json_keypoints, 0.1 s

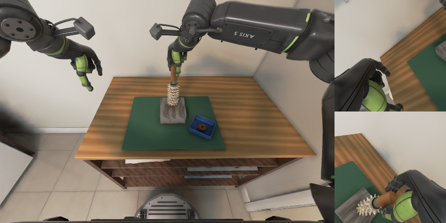R 555 -30 1081, 0 -1 -100, 95 30 0, 33, tips 15 23 124, 24 70 126, 6 71 126, -10 40 64, -22 40 58. L 455 241 1108, -1 1 -100, -100 0 1, 47, tips 15 -4 123, 15 -89 124, 6 -44 74, -10 -41 66, -22 -39 60. Base. Head 0 49. Camera 101 1 1349, 66 0 -75, 0 -100 0
{"right": {"points": [554.8, -29.3, 1201.2, 529.8, -38.4, 1081.2, 580.2, -22.6, 1081.2], "thumb": [14.9, 22.7, 124.3], "index": [23.6, 70.4, 125.5], "middle": [6.0, 70.7, 125.5], "ring": [-9.6, 39.5, 64.1], "little": [-21.7, 39.7, 58.2]}, "left": {"points": [455.9, 239.6, 1227.9, 421.6, 240.7, 1108.1, 488.6, 240.7, 1107.7], "thumb": [15.1, -4.4, 123.3], "index": [15.0, -89.0, 124.1], "middle": [6.3, -43.8, 74.0], "ring": [-10.0, -40.8, 65.6], "little": [-21.5, -38.7, 59.7]}, "base": [0.0, 0.0, 0.000], "head": [-0.002, 0.849]}

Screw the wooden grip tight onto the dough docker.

{"right": {"points": [555.6, -30.7, 1201.1, 539.5, -45.1, 1081.1, 572.4, -16.5, 1081.2], "thumb": [14.9, 27.7, 124.3], "index": [23.6, 65.4, 125.5], "middle": [6.0, 65.7, 125.5], "ring": [-9.7, 39.8, 66.2], "little": [-21.5, 38.7, 59.5]}, "left": {"points": [455.8, 239.8, 1227.9, 421.7, 240.9, 1108.1, 488.3, 240.9, 1107.7], "thumb": [15.2, -4.3, 123.3], "middle": [6.3, -43.9, 73.6], "ring": [-10.1, -40.8, 65.7], "little": [-21.3, -38.7, 59.7]}, "base": [-0.1, -0.1, 0.000], "head": [0.000, 0.847]}
